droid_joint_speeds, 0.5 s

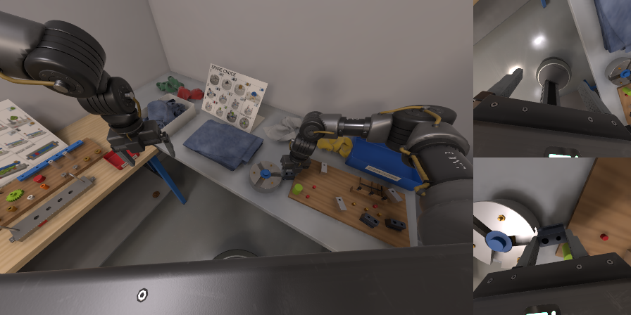R joints 79 36 -106 97 -69 -11 -29, 495 -274 70, 0 -1 -100, -2 -100 1, 52. L joints 129 32 -127 128 -59 18 -168, 431 239 321, 0 0 -100, 22 -98 0, 110. Torso joints 875. Base. Camera 124 -4 712, 60 -3 -80, -6 -100 0

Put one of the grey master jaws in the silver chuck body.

[0.00, -0.03, 0.00, -0.02, 0.00, 0.01, -0.01, 0.62, 0.00, 0.00, 0.00, 0.00, 0.00, 0.00, 0.00, 0.00, 0.000, 0.000, 0.000, 0.000]
